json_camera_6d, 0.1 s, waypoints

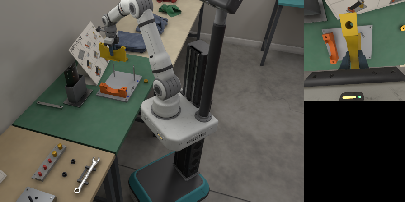R -249 -309 1716, -1 75 66, 30 -63 72, 20. Base. Camera 1134, 0 -75 -66
{"arm": {"position": [-0.249, -0.309, 1.716], "rotation": [-0.953, -0.206, 0.223, 0.303, -0.628, 0.717], "gripper": 0.020}, "base": [0.000, 0.000, 0.000]}

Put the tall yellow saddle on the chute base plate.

{"arm": {"position": [-0.199, -0.299, 1.751], "rotation": [-0.954, -0.202, 0.223, 0.301, -0.631, 0.715], "gripper": 0.000}, "base": [0.000, 0.000, 0.000]}
